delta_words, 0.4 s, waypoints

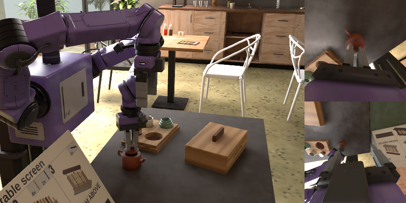R -12 330 907, 0 100 0, -25 0 -97, 94. L -70 573 1068, 0 100 0, -95 0 -31, 15. Base. Camera 657, 0 36 93, 100 -1 0

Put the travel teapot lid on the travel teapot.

R right 0 L left 1 down 7 tipaway 0 close 15 B500500501
